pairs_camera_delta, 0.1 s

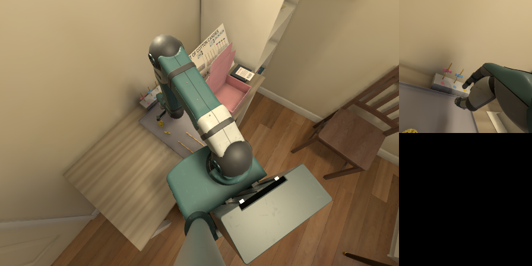R -240 -178 984, -32 13 94, -40 -92 -1, 16, tips 16 25 124, 15 68 126, 6 43 74. Base. Head -30 66. Camera 943, 0 -41 -91

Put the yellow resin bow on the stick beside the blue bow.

position x=+31 y=+43 z=-6 rotation rx=-5.2 ry=-5.7 rz=+9.9 grip=+1 thumb thumb_x=+0 thumb_y=-1 thumb_z=+0 index index_x=+0 index_y=+0 index_z=+0 middle middle_x=+0 middle_y=+0 middle_z=+0 | base forward=+0 left=+0 turn_left=+0.0
